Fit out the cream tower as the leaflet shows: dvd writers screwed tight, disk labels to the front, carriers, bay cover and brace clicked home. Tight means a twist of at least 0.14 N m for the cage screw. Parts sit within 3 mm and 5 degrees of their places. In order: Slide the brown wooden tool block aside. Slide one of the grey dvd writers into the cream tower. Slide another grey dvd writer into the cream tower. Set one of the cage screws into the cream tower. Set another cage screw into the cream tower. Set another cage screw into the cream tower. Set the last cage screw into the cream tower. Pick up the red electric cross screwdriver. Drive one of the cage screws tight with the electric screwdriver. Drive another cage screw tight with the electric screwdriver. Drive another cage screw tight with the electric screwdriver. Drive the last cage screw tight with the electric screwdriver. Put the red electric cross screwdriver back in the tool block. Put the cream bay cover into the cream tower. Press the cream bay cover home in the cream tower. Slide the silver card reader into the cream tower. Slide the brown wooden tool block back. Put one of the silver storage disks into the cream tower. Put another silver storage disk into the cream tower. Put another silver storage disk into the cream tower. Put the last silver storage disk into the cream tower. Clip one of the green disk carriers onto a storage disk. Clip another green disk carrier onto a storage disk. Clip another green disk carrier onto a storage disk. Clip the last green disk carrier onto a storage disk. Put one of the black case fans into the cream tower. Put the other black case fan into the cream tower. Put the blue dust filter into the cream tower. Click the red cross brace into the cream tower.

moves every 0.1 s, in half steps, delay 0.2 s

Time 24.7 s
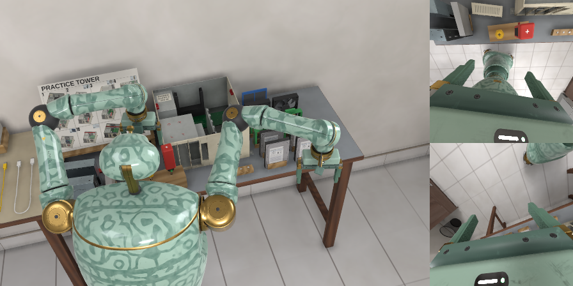C544 R566787494500600500400500503110e502743526 L420779538500600499600500497110e349729521

hold
R499494498 L499494498
R499482496e504496499 L499480496e502482493
R501466496502500499500e505488496 L501464496502500499500e502462487
R500452494e504476492 L500452494e504450482
R501446496e501468489 L498444494e506446479
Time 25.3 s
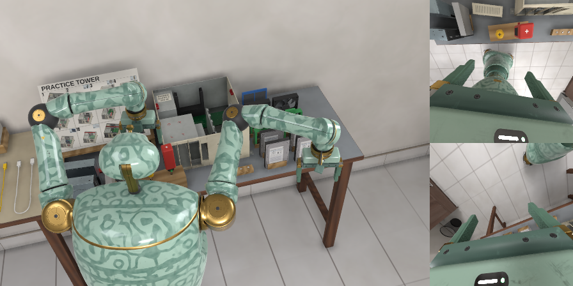C544 R566786494500600499400500503110e502742526 L420777538500600499600500497110e349727521

R500446500e500464487 L500446500e507452483
R500454500e499466490 L501454502e506458485
R500462500e499470492 L500462500e504458486
R500462500e499472492 L499462498e504458486
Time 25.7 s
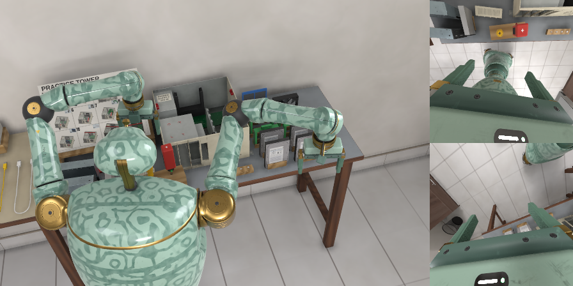C544 R566774493501600500400501503110e503735524 L420766537500600500600500497110e350716516

R500462500e499472492 L500462500e505460490
R498460501e500472494 L499462503e505460490
R498466501e500476494 L499466503e504464492
R500478500e501486497 L500480500498500501500e502474499
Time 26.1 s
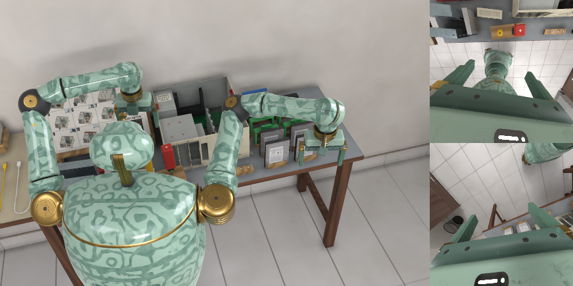C544 R566765494501600500400501503110e502729522 L420756538500600500600500497110e351707514

R500492500498500501500 L500494500
R501500502
hold
hold
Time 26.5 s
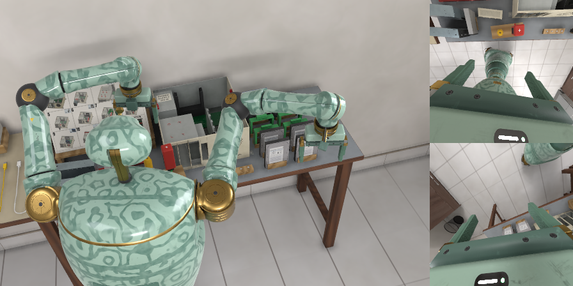C544 R566761494500600500400500503110e502726521 L420753538500600499600500497110e352701513

L499496498
R501498496
R499494490497502499500
R499488477495504497500e503506501
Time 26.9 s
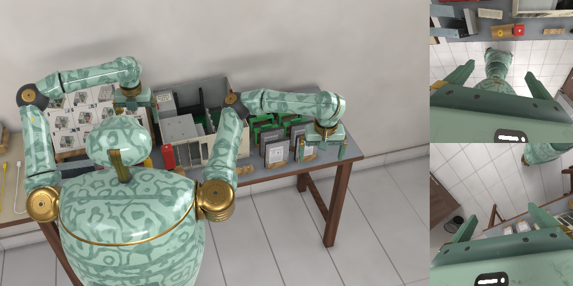C544 R566761494500600499400500503110e502726522 L420753538500600499600500497110e352702513

R498478461489504497500e511510501
R494468443482506496500e513510500
R487458429477510495500e515512499
R475448418473514494500e517518501
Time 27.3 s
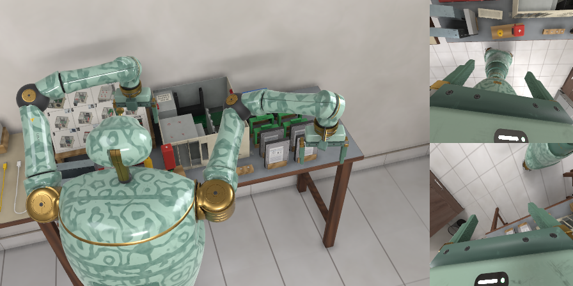C544 R566759490502600495400502505110e504727522 L420753538500600499600500497110e352702513

R463436413470518493500e521518499
R450426411468522492500e523522499
R431422413464526493500e525532500
R412418426465528495500e523534501
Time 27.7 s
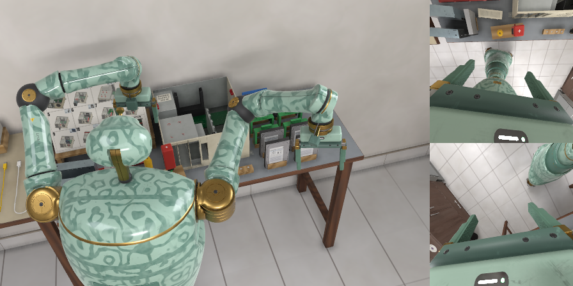C544 R560745470505596473402510516110e507730522 L420753538500600499600500497110e352702513

R393420443466532494500e525532498
R377426459468534492500e525538498
R364438478470536491500e526538496
R356452499476538491500e526538496
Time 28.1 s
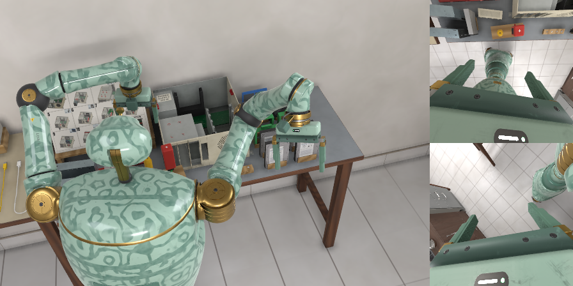C544 R539728456502586449408522533110e512736521 L420753538500600499600500497110e352702513

R346466513483536493500e519518494
R336478521493532498500e509500497
R333494530503530501500e507486496
R341514540511528503500e503482497
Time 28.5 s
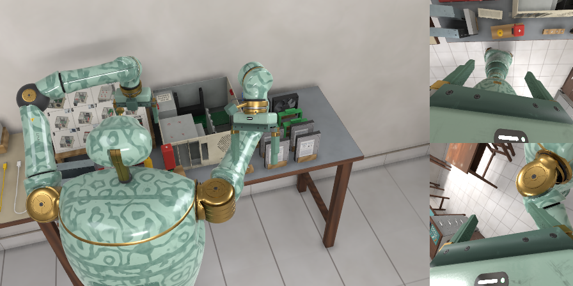C544 R507719457494577437421535551110e516743521 L420753538500600499600500497110e352702513

R355534552517526501500e503484497
R371552562521522499500e504482494
R390562568525518498500e505488496
R411568569528516495500e504484494
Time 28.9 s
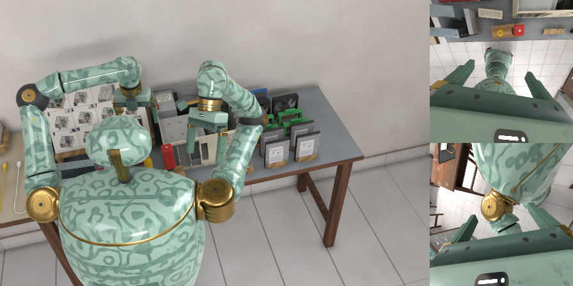C544 R474724467485583446433531567110e516739520 L420753538500600499600500497110e352702513

R430570569529512492500e507488496
R448568566527508493500e505492496
R463564561525504492500e507492496
R474556555523502492500e507492496
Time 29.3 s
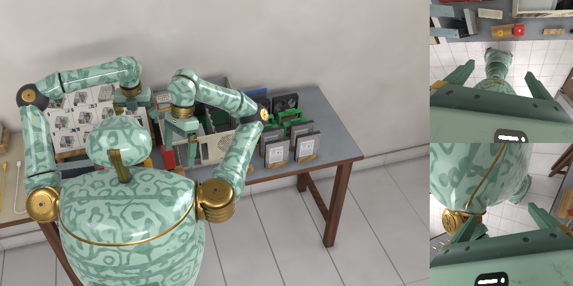C544 R456739482486592464441521578110e516736520 L420753538500600499600500497110e352702513

R483546544520502491500e506494498
R490536535516502492500e504496499
R494526525511500496500
R498514513508498497500
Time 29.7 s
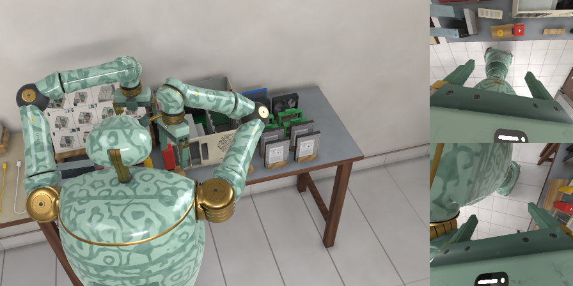C544 R452751493492597478443514581110e517735519 L420753538500600499600500497110e352702513

R499504504
hold
hold
hold
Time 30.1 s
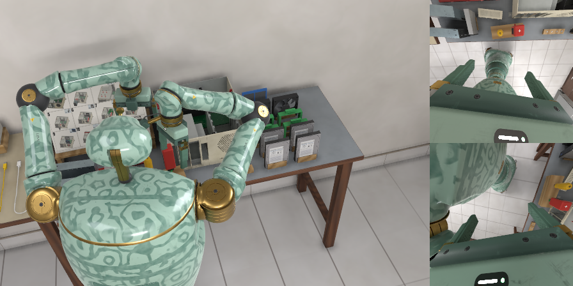C544 R451754496494598482443511581110e517734519 L420753538500600499600500497110e352702513

R499500515508512504460 L473512496
R498500532515524508460 L443528494
R499502540516530505460 L420538493
R499504542511534503461 L408542490
R502506544506536500500 L406546489500500500500
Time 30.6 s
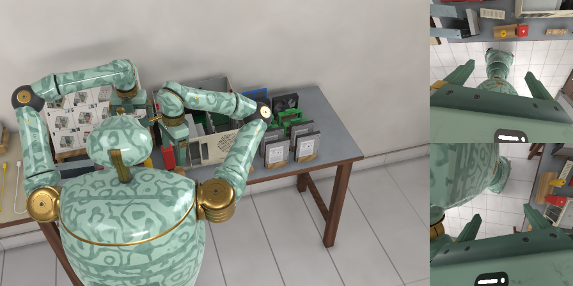C544 R451754498491599486447507585092e519734518 L416755538500600499600500497110e346703513

R504508545503536497500 L406546491
R504508545503538495500 L406546491
R504510543501538496500 L404546490
R504510543501536496500 L404546490
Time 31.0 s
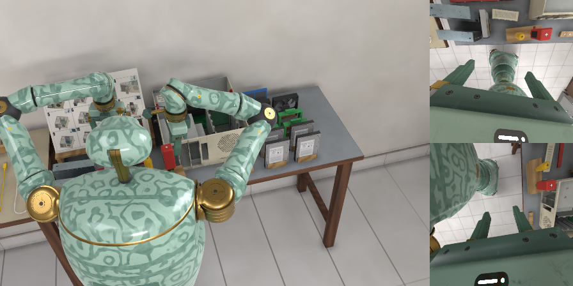C544 R452755509488599496474500597037e522734516 L394766536501600500600499497110e326711509

R504512543501536496500 L404546490
R504512543501536496500e499506503 L406546491
R504510543501538496500e495506504 L406546491
R504510543501538496500e495504504 L405546492
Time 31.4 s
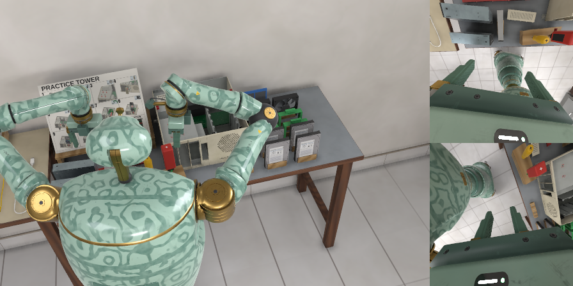C544 R453758519491600499502501600037e523734515 L373776534501600500600499497110e309722500

R503512541501536496500e497504503 L408544490
R503514541501536496500e493504504 L423538492
R504510543499536496500e495502504 L443526494
R506512542499536496500e493502504 L469514496
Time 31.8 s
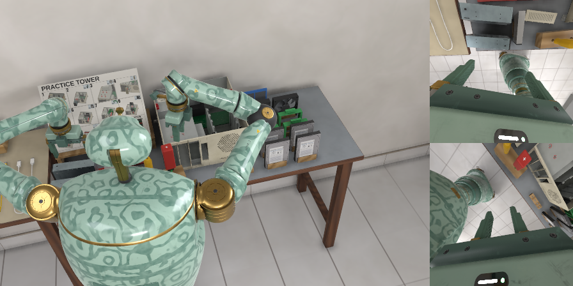C544 R453761528494600501530501595037e522735516 L353786533501600499600499496110e296734487

R506512542499538496500e490508508 L489504499
R506512542499538496500e491504505
R504512543499536498500e491504505
R502510539499536498500e492494503
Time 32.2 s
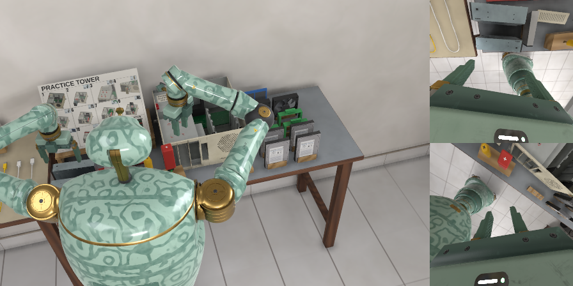C544 R454763537497600501553501585037e520736518 L345790532501600499600499496110e292738482

R502514539497536497500
R502514539497536497500
R503520535497536499500
R503522527499538498500
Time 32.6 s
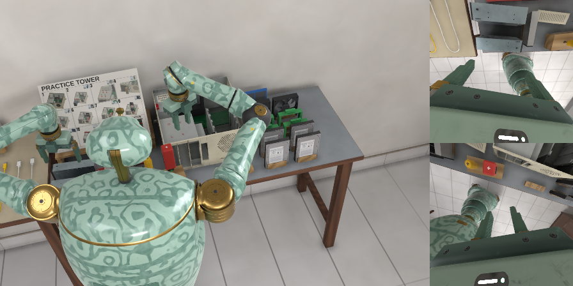C544 R455766547500600499577501564037e517736519 L345790532500600499600500497110e292738482

R503526522497538497500
R502530518497536499500e497512503
R501536515497536499500
R501538510497536499500
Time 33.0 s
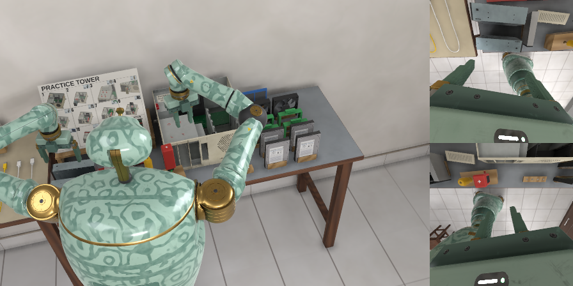C544 R456771554501600496592501540037e515739521 L345790532500600499600500497110e292738482

R500542506496536499500
R499542504496536499500
R501544504496538499500
R501544504496538501500
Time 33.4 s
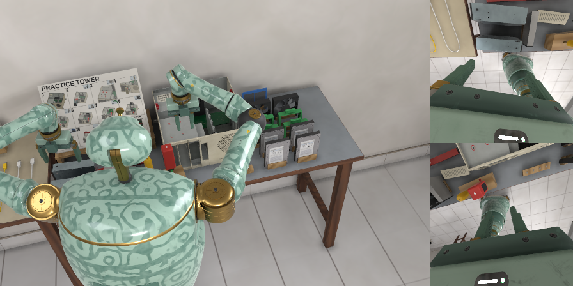C544 R456779556501600494599500517037e514744521 L345790532500600499600500497110e292738482

R499544504498536501500e504532499
R499544503496536501500
R499544503496536501500
R499542504496536501500
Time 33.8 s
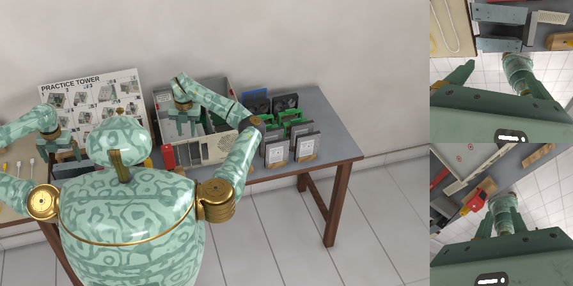C544 R456790558498600491599501485037e515752522 L345790532500600499600500497110e292738482

R499542504496538501500
R499544504496538501500
R500544506496536501500
R500542506496536501500
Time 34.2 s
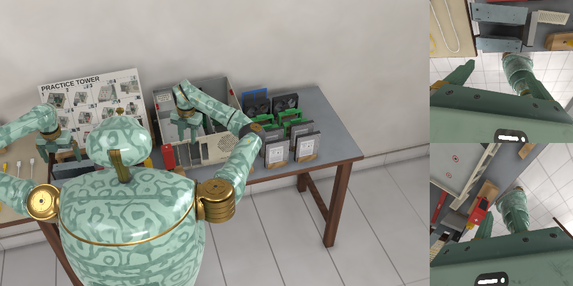C544 R456800559494599489591500458037e515760521 L345790532500600499600500497110e292738482

R497544505497536503500
R497544505499536503500e505532490
R499544504499536503500e505530490
R500542506497538503500
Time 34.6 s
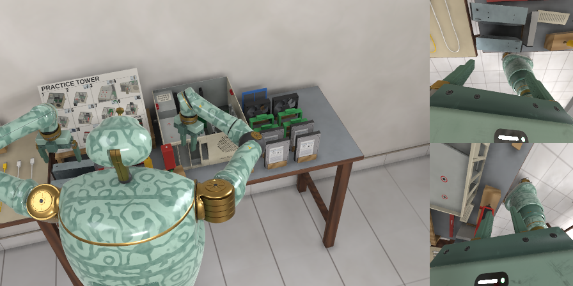C544 R455810560490599488575500434037e515769519 L345790532500600499600500497110e292738482

R498542507497538503500
R497544505499536503500
R499544504499536504500e504528486
R499540504499534504500
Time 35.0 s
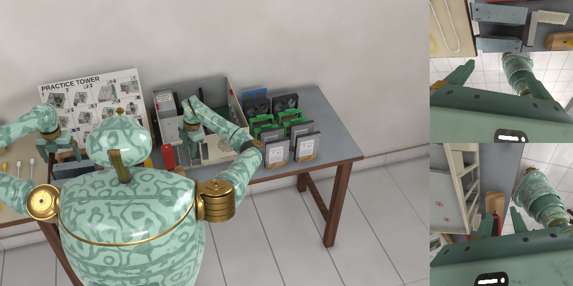C544 R455819561484598490554500416037e515776517 L345790532500600499600500497110e292738482

R500534506499528503500
R499520503499516503500
R500506500500506500500
hold
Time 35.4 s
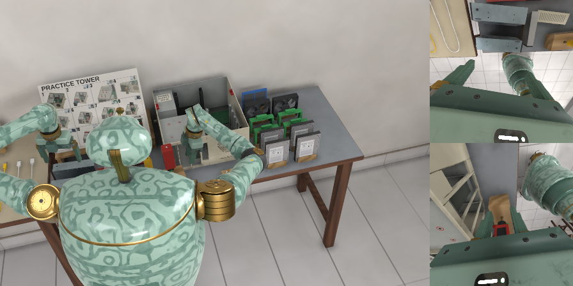C544 R455828563480598493531500405037e515782514 L345790532500600499600500497110e292738482

hold
hold
hold
hold
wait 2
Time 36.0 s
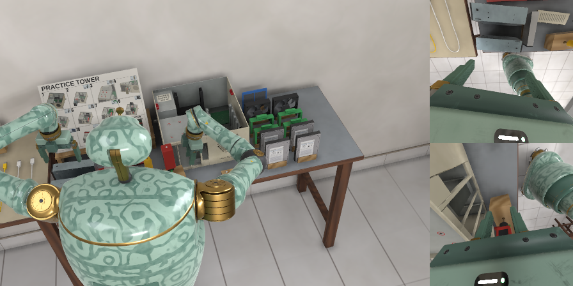C544 R455829563480598494529500404037e515783513 L345790532500600499600500497110e292738482

R497522499
R496546499
R494556500
R493558498502498499500e491516497
R493560498e491514497
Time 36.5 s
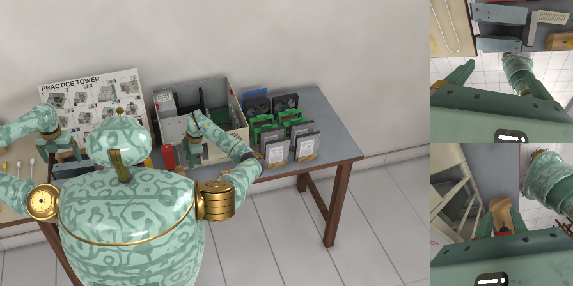C544 R454836563480598493529499404037e514786513 L345790532500600499600500497110e292738482

R493554498
R488538496500500500500
R479520492
R468508492
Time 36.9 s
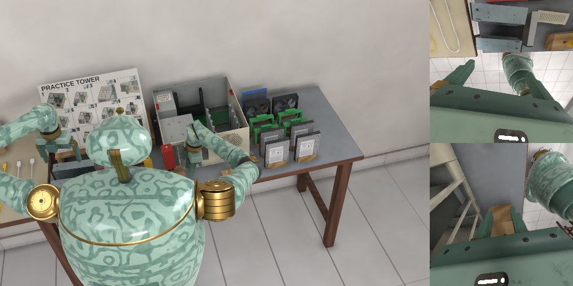C544 R453848562480598493530500405037e512790511 L345790532500600499600500497110e292738482

R461502490
R453498486
R453498486e477494512
R451498487e475492513
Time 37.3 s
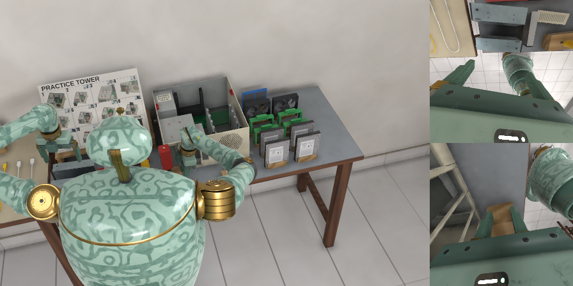C544 R446850561481598494530500405037e507791512 L345790532500600499600500497110e292738482

R454498488
R456498487
R461498490
R475496494
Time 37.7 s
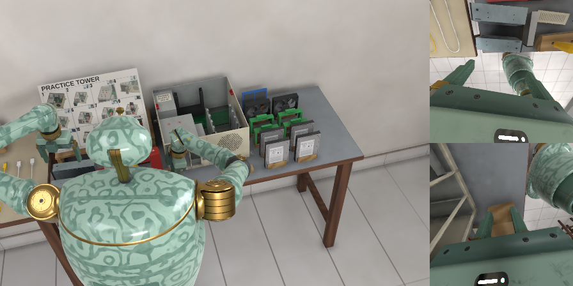C544 R436850559481598494530500405037e502791514 L345790532500600499600500497110e292738482

R488496496
hold
hold
R506476500
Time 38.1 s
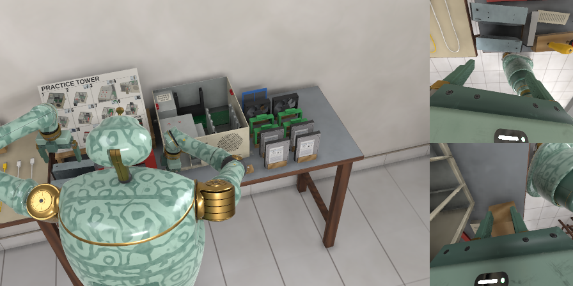C544 R432850558481598494530500405037e498791515 L345790532500600499600500497110e292738482

R516448503
R516420503
R508402499
R513396494
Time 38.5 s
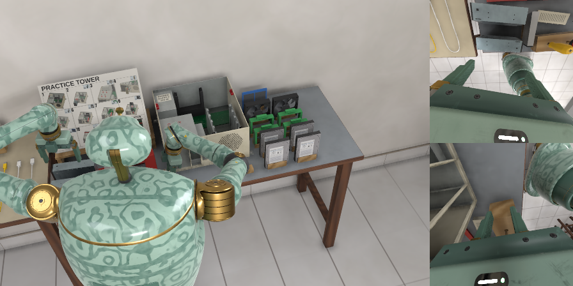C544 R434844558481598494530500405037e501788516 L345790532500600499600500497110e292738482

R527404487
R554428472
R579454459
R594464454500500500500
